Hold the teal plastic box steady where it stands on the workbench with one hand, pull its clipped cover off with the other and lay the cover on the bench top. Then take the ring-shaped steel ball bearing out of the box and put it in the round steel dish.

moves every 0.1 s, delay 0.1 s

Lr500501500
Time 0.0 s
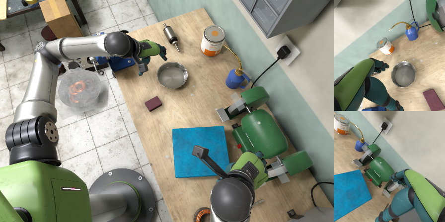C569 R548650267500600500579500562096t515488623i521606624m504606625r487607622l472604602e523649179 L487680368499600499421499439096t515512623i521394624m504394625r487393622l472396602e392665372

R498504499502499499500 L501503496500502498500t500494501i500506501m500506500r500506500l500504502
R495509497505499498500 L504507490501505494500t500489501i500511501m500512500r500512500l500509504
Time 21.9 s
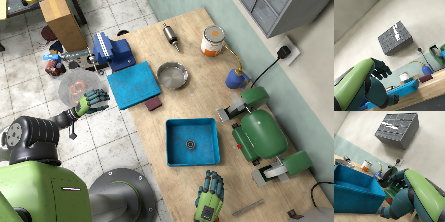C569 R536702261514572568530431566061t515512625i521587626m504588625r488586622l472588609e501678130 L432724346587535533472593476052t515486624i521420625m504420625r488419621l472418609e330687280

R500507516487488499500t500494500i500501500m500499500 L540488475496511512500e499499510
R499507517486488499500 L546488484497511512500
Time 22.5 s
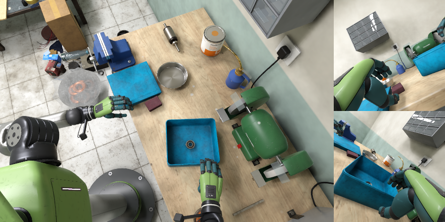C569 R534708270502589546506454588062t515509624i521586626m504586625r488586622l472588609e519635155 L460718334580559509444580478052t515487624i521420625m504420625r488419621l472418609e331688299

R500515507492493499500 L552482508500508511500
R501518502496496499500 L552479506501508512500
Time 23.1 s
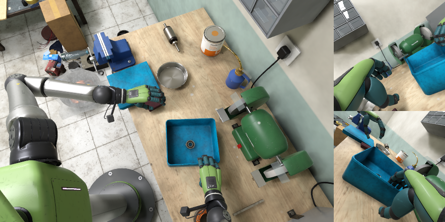C569 R535718272499594534495466594062t515509624i521586626m504586625r488586622l472588609e521628171 L492706336561579495421560489052t515487624i521420625m504420625r488419621l472418609e360683352

R504503492 L526487486501501508500e548468534
R504502492 L523489486502501508500e546470527
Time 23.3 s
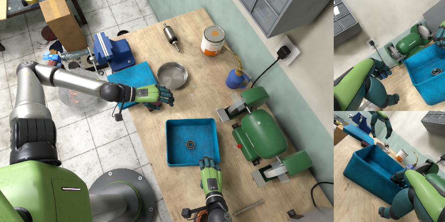C569 R536719271499594534495466594062t515509624i521586626m504586625r488586622l472588609e521629171 L498704334556583495417555491052t515487624i521420625m504420625r488419621l472418609e372677361

R505502493i500499500l500499500 L518492488502501507500e537485516
R504501493 L514494488501500506500e529505506
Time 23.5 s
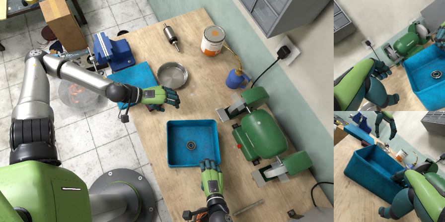C569 R537720269499594534495466594063t515509624i521586626m504586625r488586622l472589609e521629170 L503701331551586495414550492052t515487624i521420625m504420625r488419621l472418609e382670368

R504500493 L514495487500500505500e528520499
R505501494l500498500 L515496485500500505500e530529495
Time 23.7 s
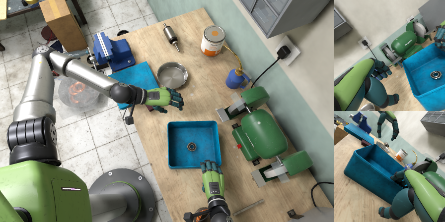C569 R538720267499594534495466594063t515508624i521586626m504586625r488586622l473589609e521628169 L507700328545589496411544493052t515487624i521420625m504420625r488419621l472418609e388671370

R505500493e500502495 L516496482501500506500e537538489
R506500490e499503490 L522497473501500509500e556546481
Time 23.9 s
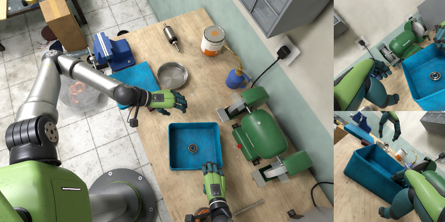C569 R539720266499594534495466594063t515508624i521586626m504586625r488586622l473588609e520628168 L510699325541591496409541493052t515487624i521420625m504420625r488419621l472418609e395677369

R509500487e499504488 L528499463501500512500
R509500487e499503489 L527500462501500512500
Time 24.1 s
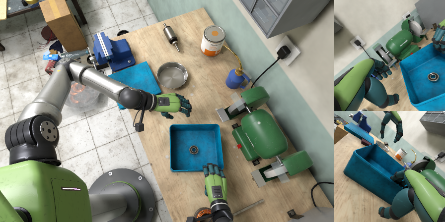C569 R541720264499594534495466594062t515508624i521586626m504586625r488586622l473587609e520629166 L514699319535594497406535493052t515487624i521420625m504420625r488419621l472418609e406687365

R507500489l500499501e499502492 L521500469501499509500
R503500494 L510500483501499505500
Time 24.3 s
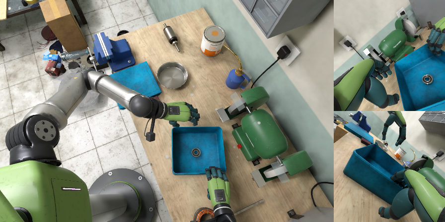C569 R543720261499594534495466594062t515508624i521586626m504586625r488586622l473587609e520629164 L520699311526597497404526493052t515487624i521420625m504420625r488419621l472418609e423693360

R501500498
L500500500
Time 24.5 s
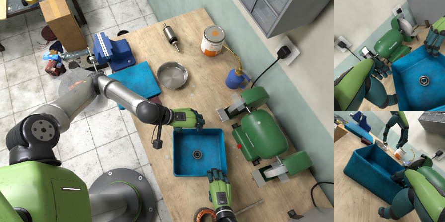C569 R544720260499594534495465594062t515508624i521586626m504586625r488586622l473588609e520630163 L523699307522598498403522493052t515487624i521420625m504420625r488419621l472418609e430695356

hold
L501500498
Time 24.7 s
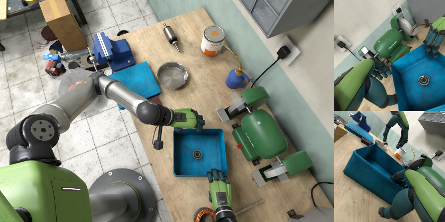C569 R544720260499594534495466594062t515508624i521586626m504586625r488586622l473588610e520630163 L523699307521598498403521493052t515487624i521420625m504420625r488419621l472418609e430695356

R500498502l499500500 L506505490500500503500
R500494504e500498501 L513511479501500506500
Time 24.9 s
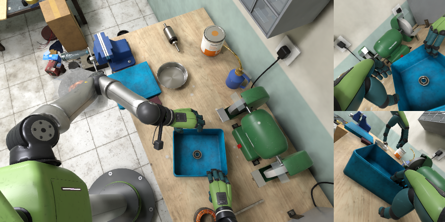C569 R544720260499594534495466594062t515508624i521586626m504586625r488586622l473588610e520630163 L523699306522598498403521493052t515487624i521420625m504420625r488419621l472418609e431695356

R501487505e499494498 L519517470501499508500
R500480502l500501500e497488497 L520520467501499509500
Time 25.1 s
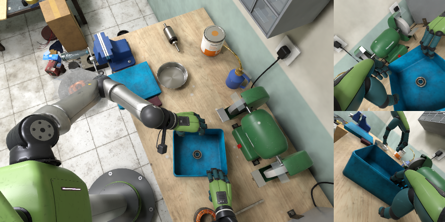C569 R544719260499594534495466594062t515508624i521585626m504586625r488586622l472587610e520629163 L526702302517599499402517493052t515487624i521420625m504420625r488419621l472418609e437697353

R499475495500501500500 L516524471501500508500
R498474486500503500500 L512528478501500506500
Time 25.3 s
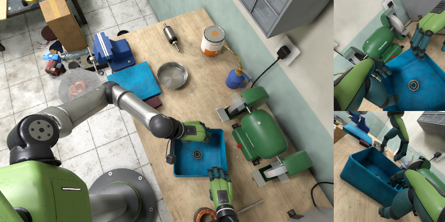C569 R544714261499594534495466594062t515508624i521585626m504586625r488586622l472588609e519627162 L530706295510599499401510492052t515487624i521420625m504420625r488419621l472418609e445699346

R498474475500505500500e487482470 L508532487501499504500
R497476467500506501500 L504533494
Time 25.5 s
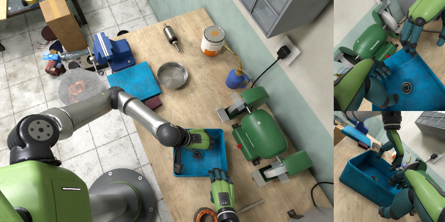C569 R543709258500594534497466594062t515508624i521585626m504586625r488586622l472589609e517622159 L532712290505600500400505492052t515487624i521420625m504420625r488419621l472418609e449701342

R496477461500506501500 L501529498500500500500
R496480460500506500500e477487460 L500521500
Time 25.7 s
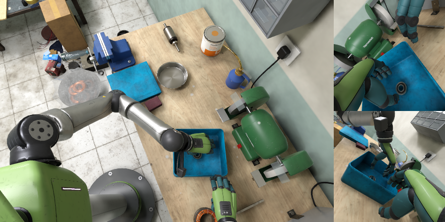C569 R543703251501594534502466594062t515508624i521585626m504586625r488586622l472588610e514618151 L533720288503600501400503492052t515487624i521420625m504420625r488419621l472418609e448703340

R497483464500506500500e478494462 L500512501
R498487471500505501500e481496471 L500504500
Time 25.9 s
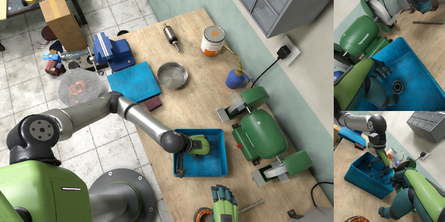C569 R542699242503594534506465594062t515508624i521585626m504586625r488586622l472588610e509615142 L533724288504600500400504492052t515487624i521420625m504420625r488419621l472418609e446705339

R498493485e489497485
Re497499496
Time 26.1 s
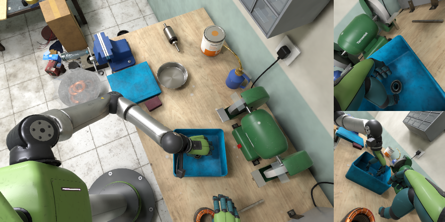C569 R542696235504594535510465593062t515508624i521585626m504586625r488586622l472588610e504614135 L533725288504600500400504492052t515487624i521420625m504420625r488419621l472418609e445705339

R501500500
hold
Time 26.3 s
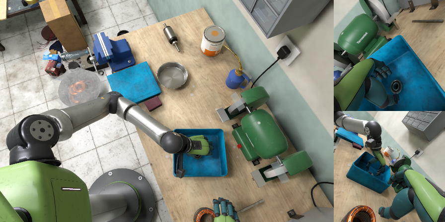C569 R542695234504594534511465593062t515508624i521585626m504586625r488586622l472588610e503614134 L533725288504600500400504492052t515487624i521420625m504420625r488419621l472418609e445705339

hold
L499502500
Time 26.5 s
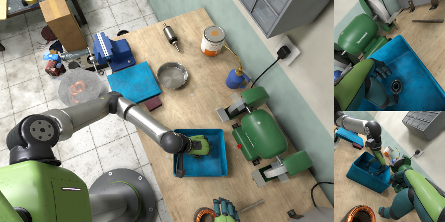C569 R542695234504594534511466593062t515508624i521585626m504586625r488586622l472588610e504614134 L533725288504600500400504492052t515487624i521420625m504420625r488419621l472418609e445705339

L498504499
L498506498
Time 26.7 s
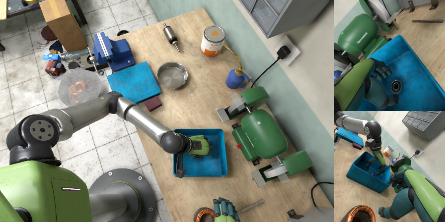C569 R542695234504594534511466593062t515508624i521585626m504586625r488586622l472588610e504614134 L533726288504600500400504492052t515487624i521420625m504420625r488419621l472418609e445705339

L499506499
L500506500
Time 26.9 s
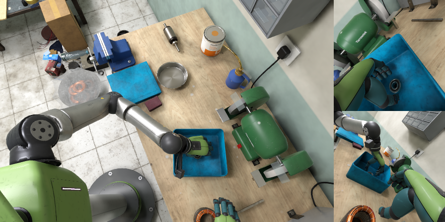C569 R542695234504594534511466593062t515508624i521585626m504586625r488586622l472588610e504614134 L533727288504600500400504492052t515487624i521420625m504420625r488419621l472418609e445706339

L500505500
L500505500
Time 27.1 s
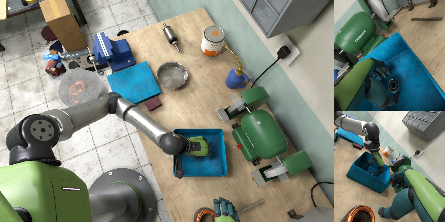C569 R542695234504594534511466593062t515508624i521585626m504586625r488586622l472588610e504614134 L533728288504600500400504492052t515487624i521420625m504420625r488419621l472418609e444706339

L500506500
L500506500
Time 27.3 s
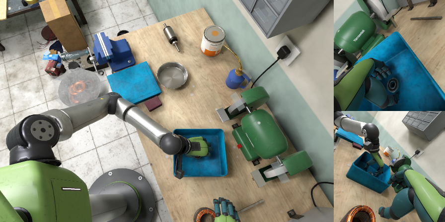C569 R542695234504594534511466593062t515508624i521585626m504586625r488586622l472588610e504614134 L533729288504600500400504492052t515487624i521420625m504420625r488419621l472418609e444707339

L500506500
L500506500
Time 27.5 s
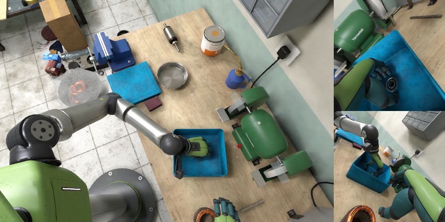C569 R542695234504594534511466593062t515508624i521585626m504586625r488586622l472588610e504614134 L533730288504600500400504492052t515487624i521420625m504420625r488419621l472418609e443707339

L500505500
L500500500
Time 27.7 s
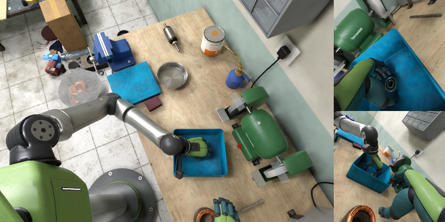C569 R542695234504594534511466593062t515508624i521585626m504586625r488586622l472588610e504614134 L533732288504600500400504492052t515487624i521420625m504420625r488419621l472418609e443707339

hold
hold
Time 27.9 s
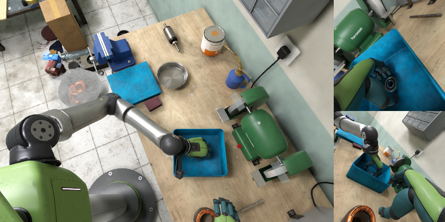C569 R542695234504594534511466593062t515508624i521585626m504586625r488586622l472588610e504614134 L533732288504600500400504492052t515487624i521420625m504420625r488419621l472418609e443707339

hold
hold
hold
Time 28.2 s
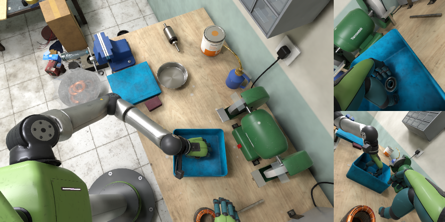C569 R542695234504594534511466593062t515508624i521585626m504586625r488586622l472588610e504614134 L533732288504600500400504492052t515487624i521420625m504420625r488419621l472418609e443707339

Lt500495500i500503500m500504500r500503500l500503500
Lt500494500i500505500m500505500r500505500l500505500
Lt500494500i500505500m500505500l500505500
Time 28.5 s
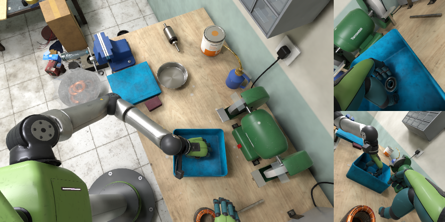C569 R542695234504594534511466593062t515508624i521585626m504586625r488586622l472588610e504614134 L533732288504600500400504492048t515485624i521421625m504422625r488421621l472419609e443707339

Lt500496500i500505500m500505500r500504500l500505500
Lt500496500i500505500m500505500r500504500l500505500
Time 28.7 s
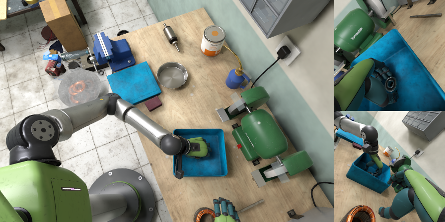C569 R542695234504594534511466593062t515508624i521585626m504586625r488586622l472588610e504614134 L533732288504600500400504492041t515481624i521425625m504425625r488424621l472423609e443707339

Li500505500m500505500r500504500l500505500
Lt500496500i500505500m500505500r500504500l501505500
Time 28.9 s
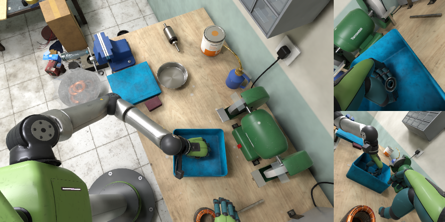C569 R542695234504594534511466593062t515508624i521585626m504586625r488586622l472588610e504614134 L533732288504600500400504492036t515479624i521428626m504428625r488426621l472426609e443707339

Lt500496500i500506500m500505500r500504500l501505500
Lt500491499i500505499m500502499r500506500l500505500
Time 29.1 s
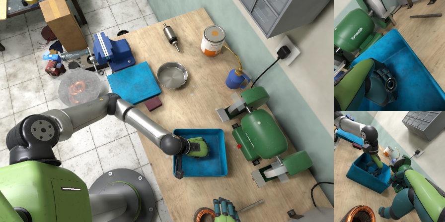C569 R542695234504594534511466593062t515508624i521585626m504586625r488586622l472588610e504614134 L533731288504600500400504492034t515479624i521430626m504431626r488429621l472429609e443707339

Lt502474492i499513496m500506497r500506500
Lt504459483i499520493m500511496
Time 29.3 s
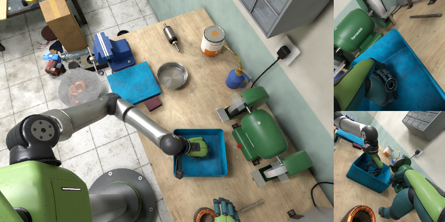C569 R542695234504594534511466593062t515508624i521585626m504586625r488586622l472588610e504614134 L533731288504600500400504492032t515479625i521431626m504431626r488431621l473432609e443707339

Lt503468488i499517495m500510497
Lt502471490i499518495m501513496r500503500l500502500
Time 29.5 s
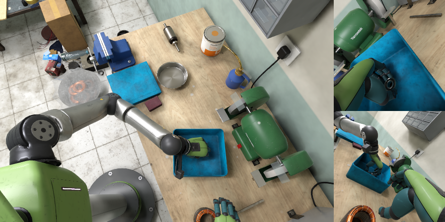C569 R542695234504594534511466593062t515508624i521585626m504586625r488586622l472588610e504614134 L533732288504600500400504492028t516474623i521432625m503430626r488435621l472433609e443707339

Lt502472490i499519494
hold
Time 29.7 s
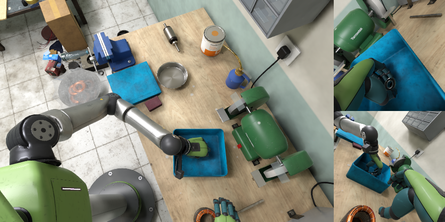C569 R542695234504594534511466593062t515508624i521585626m504586625r488586622l472588610e504614134 L533732288504600500400504492028t515474624i521432625m504430626r488437621l472435609e443707339

hold
L500494500
L500486500
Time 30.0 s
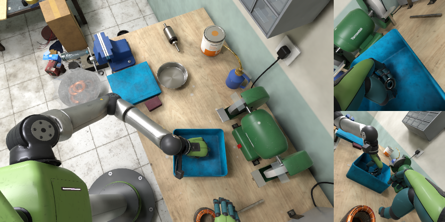C569 R542695234504594534511466593062t515508624i521585626m504586625r488586622l472588610e504614134 L533732288504600500400504492028t515474624i521432625m504430626r488438621l472435609e443707339

L500475500
L500467501
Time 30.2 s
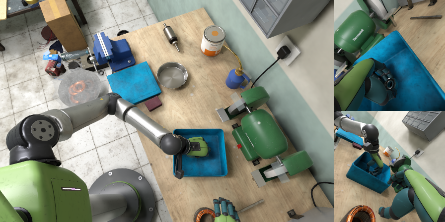C569 R542695234504594534511466593062t515508624i521585626m504586625r488586622l472588610e504614134 L533729288504600500400504492028t515474624i521432625m504430626r488438621l472435609e444707339

L498463506500499500500t503467487i499521493m501515495
L496462513500498501500t503463484i499523492m501516494
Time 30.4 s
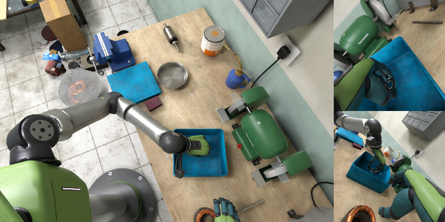C569 R542695234504594534511466593062t515508624i521585626m504586625r488586622l472588610e504614134 L533724288504600500400504492028t515474624i521432625m504430626r488438621l472435609e446705339

L493466523500496501500t504460482i499525491m501517494
L490470533500494500500
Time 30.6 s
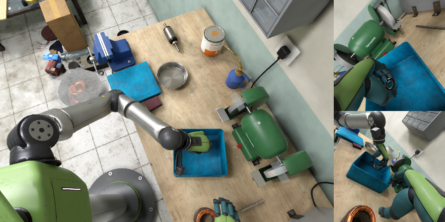C569 R542695234504594534511466593062t515508624i521585626m504586625r488586622l472588610e504614134 L532716290504600500401504491028t515474624i521432625m504430626r488438621l472435609e448702341

L487478540500492500500
L486483545500492500500m501517493e479486525
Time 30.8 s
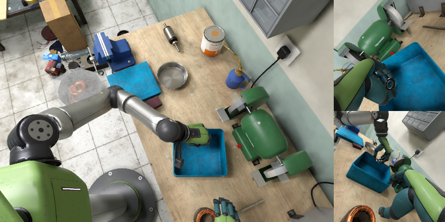C569 R542695234504594534511466593062t515508624i521585626m504586625r488586622l472588610e504614134 L530707298504600501401504486027t515474624i521432625m504430626r488438621l472435609e447699345

L487490547500492500500
L487495549500492500500
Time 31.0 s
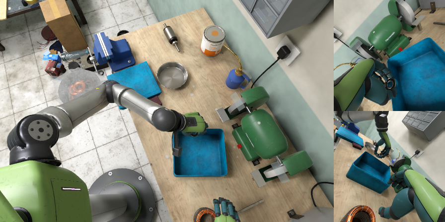C569 R542695234504594534511465593062t515508624i521585626m504586625r488586622l472588610e504614134 L527703307504600501402504480027t515473624i521432625m504430626r488438621l472435609e442696350

L487501548500492501500
L487505549500492501500
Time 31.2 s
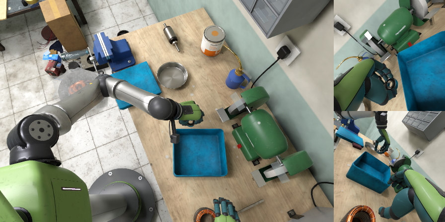C569 R542695234504594534511465593062t515508624i521585626m504586625r488586622l472588610e504614134 L524702315504600501403504475027t515474624i521432625m504430626r488438621l472435609e436694355

L487508550500492500500
L488509549500493500500
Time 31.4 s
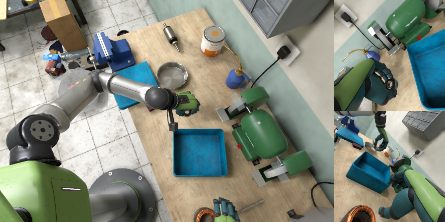C569 R542695234504594534511465593062t515508624i521585626m504586625r488586622l472588610e504614134 L521703329503600501405503468027t515474624i521432625m504430626r488438621l472435609e429692359

L488510548500493500500
L488511549501492500500
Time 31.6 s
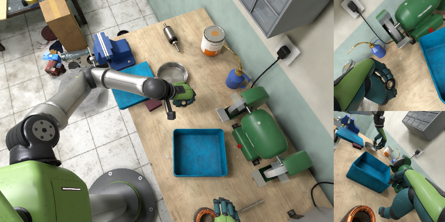C569 R542695234504594534511465593062t515508624i521585626m504586625r488586622l472588610e504614134 L518705339503600501407503463027t515474624i521432625m504430626r488438621l472435609e421690362

L487511549501492500500
L487511548500493500500
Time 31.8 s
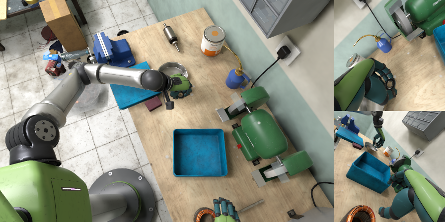C569 R542695234504594534511465593062t515508624i521585626m504586625r488586622l472588610e504614134 L515707350503600501410503457027t515474624i521432625m504430626r488438621l472435609e414687364

L487511548500493500500e475483509
L488512548500493500500
